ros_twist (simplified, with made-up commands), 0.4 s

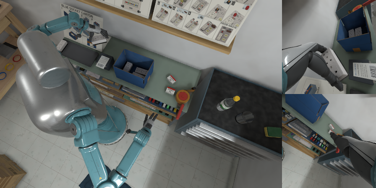R 299 -369 1051, -8 -4 -100, 90 42 -9, 30, tips 56 104 74, 27 144 97, 4 153 102. L 346 372 1128, 0 1 -100, -96 29 1, 96, tips 14 22 119, 22 -113 121, 4 -109 123. Base. Camera 201 -465 2072, 17 29 -94, 84 -54 -1

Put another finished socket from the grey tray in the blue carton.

right_twist: {linear: {x: 0.000, y: 0.000, z: 0.000}, angular: {x: 0.00, y: 0.00, z: 0.00}}
right_gripper: {position: 0.030}
right_thumb: {thumb_x: 0.000, thumb_y: 0.000, thumb_z: 0.000}
right_index: {index_x: 0.000, index_y: 0.000, index_z: 0.000}
right_middle: {middle_x: 0.000, middle_y: 0.000, middle_z: 0.000}
left_twist: {linear: {x: 0.067, y: -0.146, z: 0.019}, angular: {x: 0.00, y: 0.01, z: -0.32}}
left_gripper: {position: 0.096}
left_thumb: {thumb_x: 0.004, thumb_y: 0.001, thumb_z: 0.001}
left_index: {index_x: -0.003, index_y: -0.002, index_z: 0.000}
left_middle: {middle_x: 0.000, middle_y: 0.000, middle_z: 0.000}
cmd_vel: {linear: {x: 0.000, y: 0.000}, angular: {z: 0.000}}
